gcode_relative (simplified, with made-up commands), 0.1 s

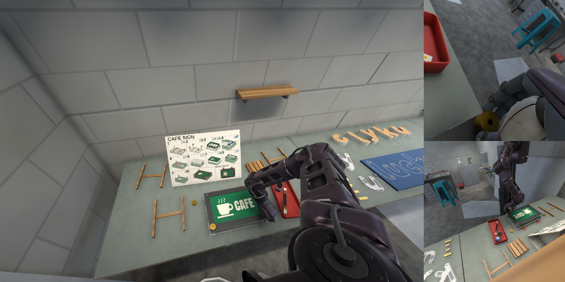R 256 -392 898, 0 0 -100, -97 -26 0, 19, tips 12 23 104, 20 54 105, 5 54 105, -8 35 48, -18 34 44. Base. Head -28 42. Camera 126 -43 1606, 66 -34 -67, -47 -89 0

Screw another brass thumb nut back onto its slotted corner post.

G91 G1 X-0.1 Y-0.2 Z0.5 A0.0 B0.1 C-12.5 S4.2
